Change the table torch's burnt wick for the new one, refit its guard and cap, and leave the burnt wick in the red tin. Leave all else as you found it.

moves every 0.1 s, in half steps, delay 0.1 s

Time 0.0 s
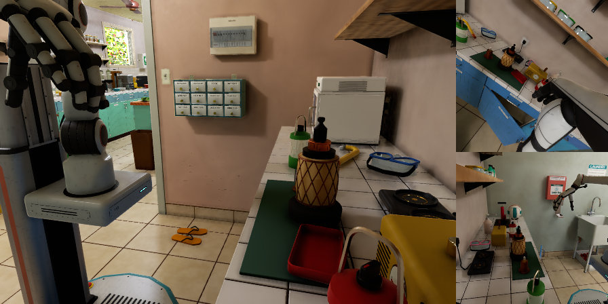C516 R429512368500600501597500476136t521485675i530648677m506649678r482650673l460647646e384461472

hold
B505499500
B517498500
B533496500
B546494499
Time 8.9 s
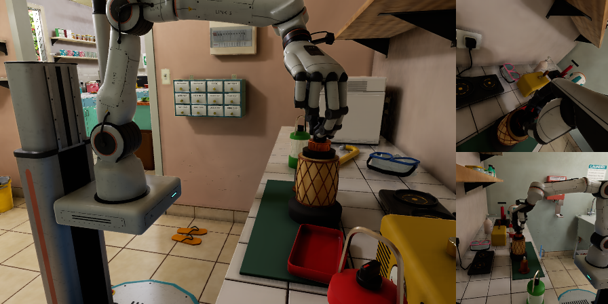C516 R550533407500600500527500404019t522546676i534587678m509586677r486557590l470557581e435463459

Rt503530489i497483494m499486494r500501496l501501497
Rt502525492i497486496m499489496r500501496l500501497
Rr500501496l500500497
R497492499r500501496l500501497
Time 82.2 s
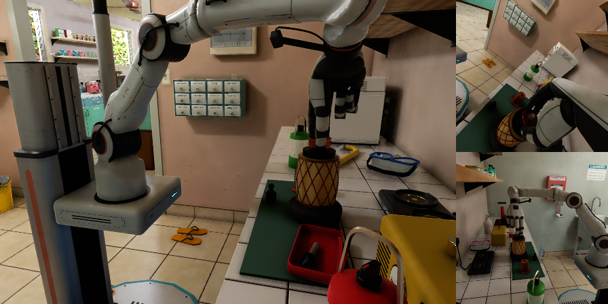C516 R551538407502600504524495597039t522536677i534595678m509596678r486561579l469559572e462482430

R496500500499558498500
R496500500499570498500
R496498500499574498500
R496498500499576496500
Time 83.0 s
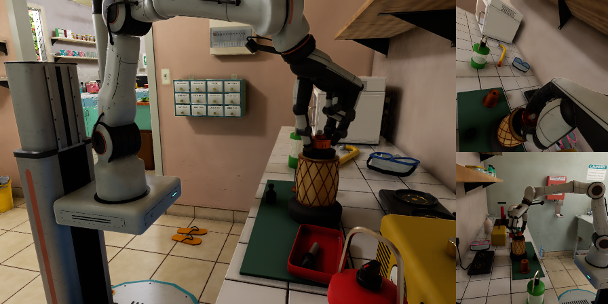C516 R551538407503600502594496534038t523536676i534595678m509596678r486561579l469559572e435464448

R496498501499556496500t500518496
R496498501499552498500
R496498501498550501500
R496498501497548499500
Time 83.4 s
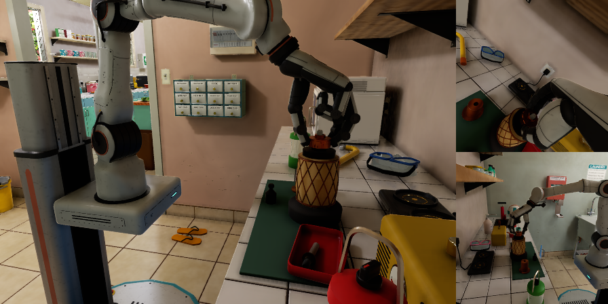C516 R550538407504600500599496490038t522536676i534596678m509596678r486561579l469559572e425462456

R496498501497546499500
R496498501500546500500
R497498503500544500500
R497498503498548501500
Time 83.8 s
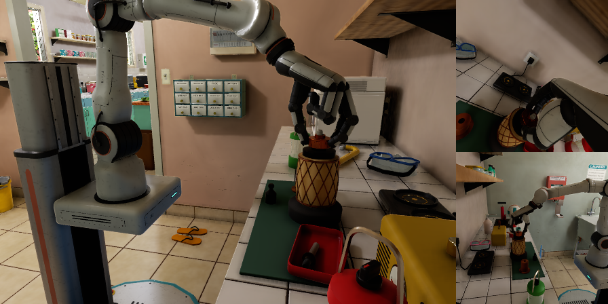C516 R550538407504600499590496456038t522536676i534596678m509596678r486561579l469559572e422461460

R497498503498550501500
R499498503500554500500
R499498503500564500500
R499498503499570503500
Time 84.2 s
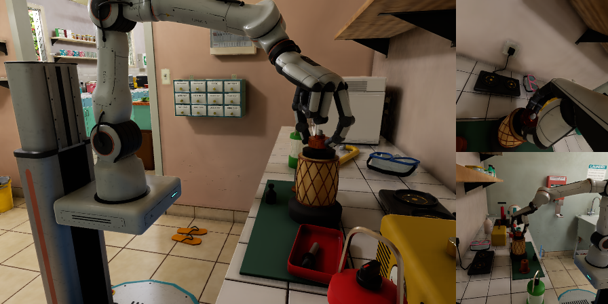C516 R550538407503600497566496425038t521537676i534596678m509597678r486561579l469559572e424461460

R499498503499574503500
R499498503501576502500
R499498503501576502500
R499498503501574502500
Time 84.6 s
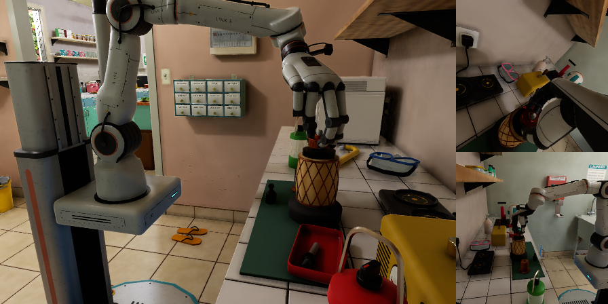C516 R550538407502600496517496402039t521536676i534596678m509597678r486561579l469559572e437464459

R499498503501576502500
R498498501501572502500
R499498503501560502500
R497498503503544501500t501512497i499493498m499493498
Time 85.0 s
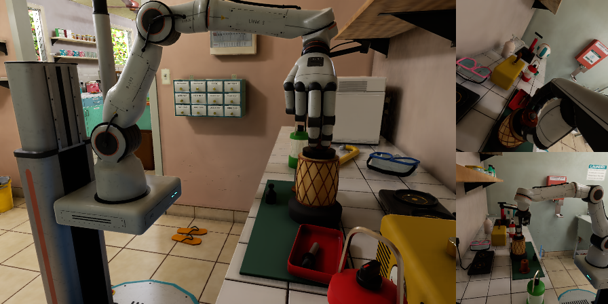C516 R551538407500600495468496405039t521536676i534596678m509596678r486561579l469559572e456471457

R496500501503522501500t500503500i500498500m500498500
Rt500499500i500501500m500501500
R497498503501500502500t500499500i500501500m500502500
Rt500498500i500502500m500502500
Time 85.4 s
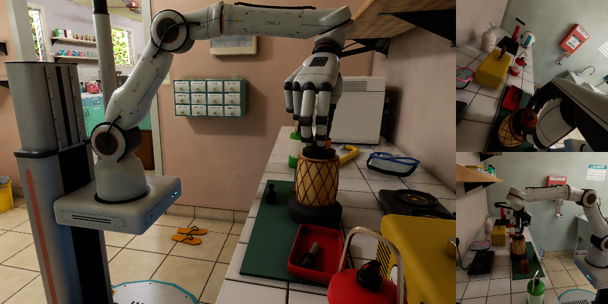C516 R551538407498600496444496417041t522535677i534597678m509597678r486561579l469559572e463476456

Rt499498500i499502500m500502500
Rt499497500i499502500m500502500
Ri499502500
Rt500499500
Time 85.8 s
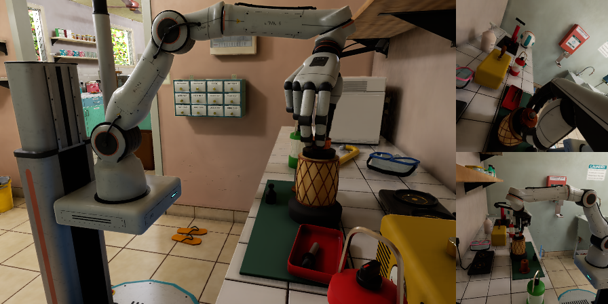C516 R550538408498600496444495417046t521532677i534600678m509600678r486561579l469559572e464476456

hold
R497498497502494499500t500497500i500503500m500503500r500499502l500499502
R498496494506470498500t500495500i500506500m500506500r500497508l500500504
R498492494507446495500t500495500r500497509l501498505
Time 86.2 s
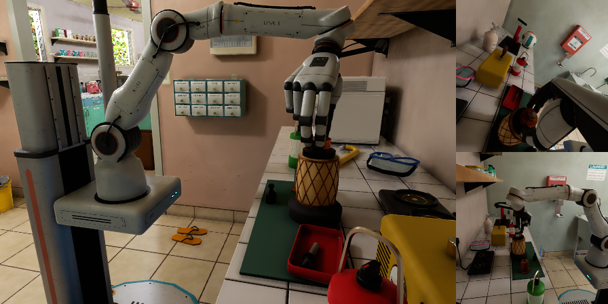C516 R551538407498600497449497414051t521530677i533603678m509603678r486560581l468559574e463476456

R497490497505428496500r500496506l501497508
R496494501501418497500r500500506
R499496503499412496500r500501505l500500502
R499496503499410496500r500501504l501500502
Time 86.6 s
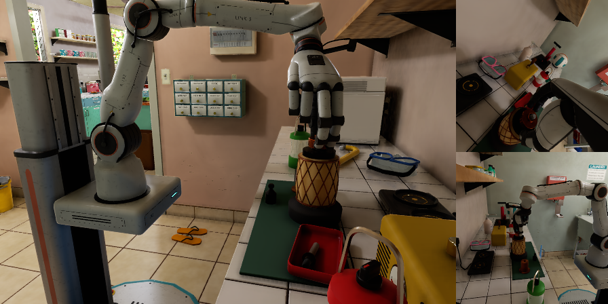C516 R551538407499600500503501400059t521526677i533607678m509607678r486557591l469556582e446467458

R496496501499416496500l501500502
R496494500499424496500
R496494500500430496500l500500501
R497496499501438497500
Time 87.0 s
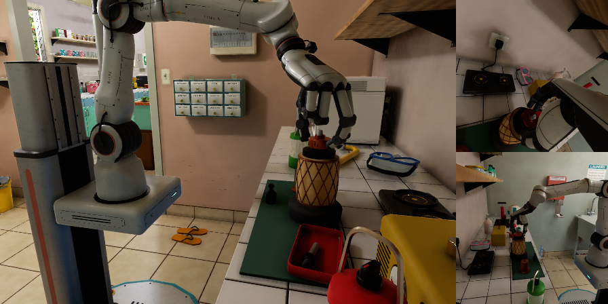C516 R551538407499600500560501420060t521526677i533607678m509607678r486557593l470556584e429462459

R497496499499446498500
R497496499499448496500
R497496499500450496500
R499498496501450497500
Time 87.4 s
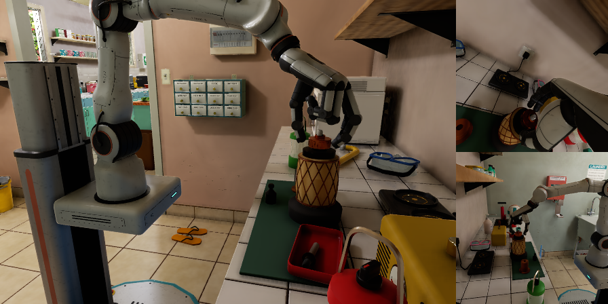C516 R550538407499600499588500452060t521526677i533607678m509607678r486557593l469556584e424461459

R499498498500450500500
R499498498500450500500
R497498499501448497500
R497500499502444499500
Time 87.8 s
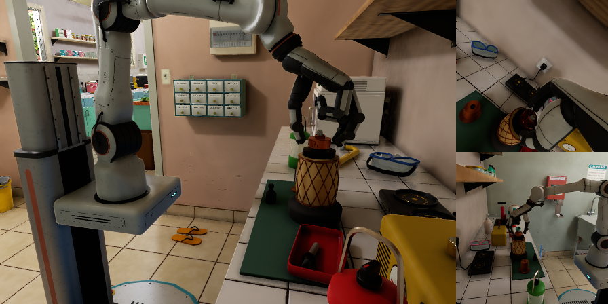C516 R550538407499600499599501489060t521526677i533607678m509607678r486557593l469556584e426462456

R499498498502442499500
R500498500502440499500
R497498499503434501500
R497500499501426502500
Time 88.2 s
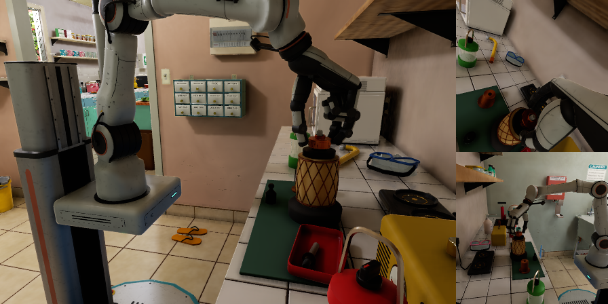C516 R550537407500600499594500534060t521526677i533607678m509607678r486557593l469556584e434464450

R500500500501422502500t500504500i500495500m500496500
R500500500503420501500i500497499m500497499
R497500499503420503500t500501500i500498500m500498500
R497502499501426504500t500503500i500498500m500498500
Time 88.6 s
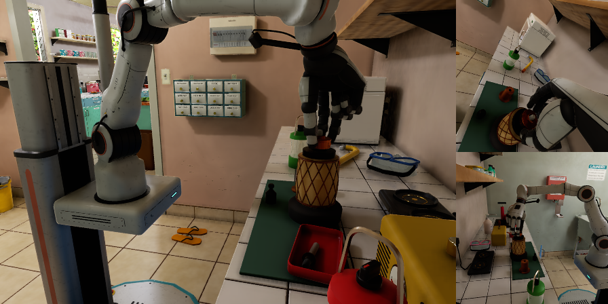C516 R551537407502600499558500581053t521529677i533603678m509604678r486557593l469556584e448471439

R499500503501438504500t501509498i500495499m500495499r500501497l501500497
R499498503501462504500t500504500i500497500m500496500r500500501l501500501
Rt500503500i500496500m500496500r500500501
Rt499497501m500496501
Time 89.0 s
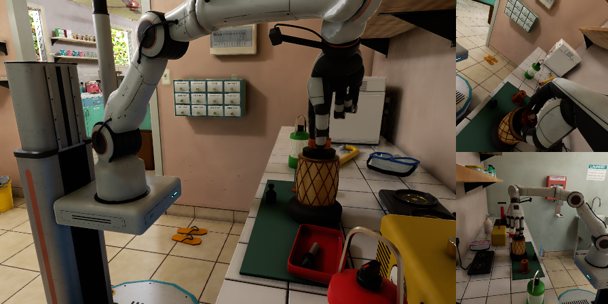C516 R551537407501600500524500597045t522534676i533600678m509600678r486557593l470556584e461481431

Ri500496500m500495500
Ri500496500m500501500
Ri500496500m500501500
Rt500506499i500499500m500497499l500500499
Rt501514498i500496499m500492498r500500496l500500497
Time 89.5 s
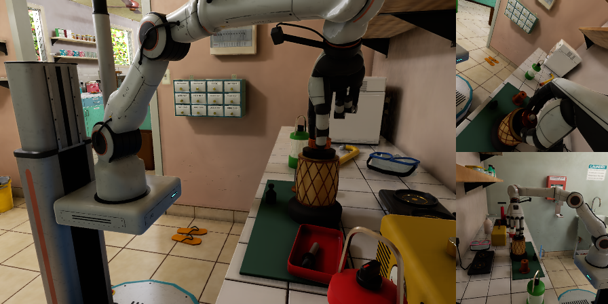C516 R551537407500600500524500597044t521531677i533596678m509598678r486557594l470556585e462482431

Rt502520496i499492498m500490497l501500496
Rt502519496i499491498m500490497r500500496l501501496
Rt502520496i499490498m500489497r500500496l501501496
Rr499500496
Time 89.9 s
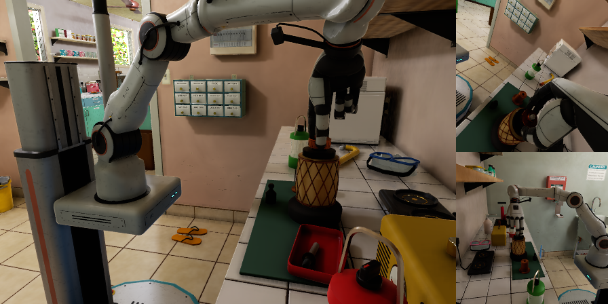C516 R551538407500600500524500597039t521535676i534596678m509595678r486557590l470556581e462482431

Rt502520495r499501496l500501497
Ri498490497r500501496l500501497
R498498501500502500500
R498498501500516500500r500501496l500501497
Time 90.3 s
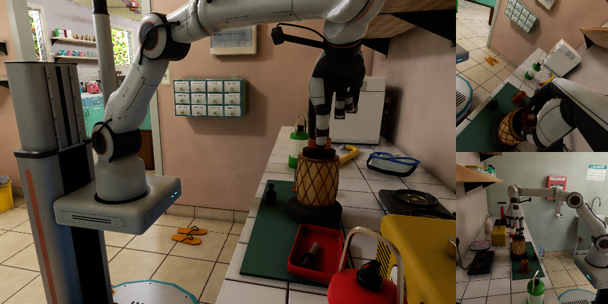C516 R551538407500600500524500597038t521535677i534595678m509595678r486558585l470558577e462482431

R498498501500536500500
R497498499499556498500r499501497l500501497
R497498499499568498500
R496498500499574498500r499502499
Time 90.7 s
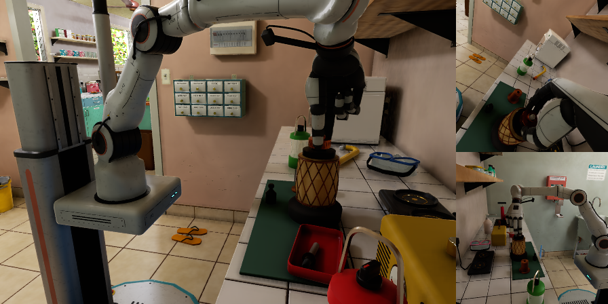C516 R551538407499600500548500588038t521535677i534595678m509595678r486558581l469559573e455476434

R496498500499576496500
R496498501499576496500
R496496501499576496500
R498496501499570496500
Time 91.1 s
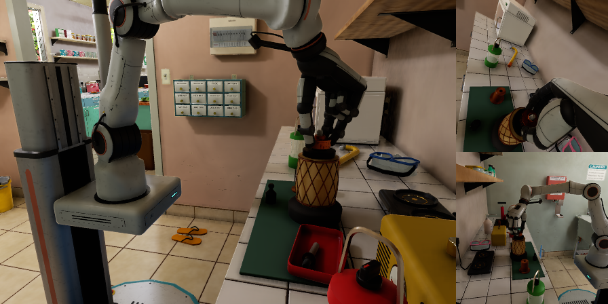C516 R551538407499600501588501548038t521535676i534595678m509595678r485560580l469559572e440466445

R496496501497564497500
R496496501497560497500
R498496501499556498500
R498496501499552498500
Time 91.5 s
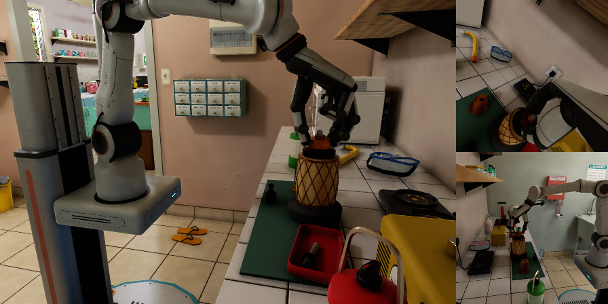C516 R551538407499600501600501506038t521536676i534595678m509595678r485560580l469559572e429462454

R498496501497550499500
R499496503497550499500
R499496503498550501500
R499496503498550501500
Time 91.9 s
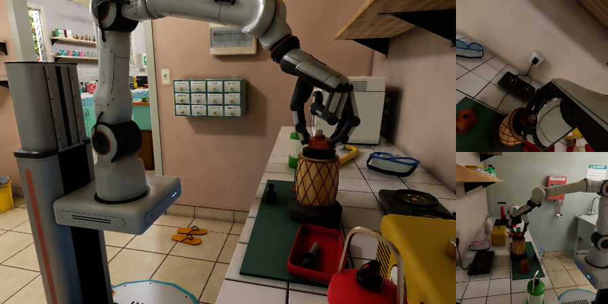C516 R551538407500600501592500461038t521536676i534595678m509595678r485560580l469559572e425461458

R499496503498554501500
R499496503499556498500
R499496503500562500500
R499496503499570503500
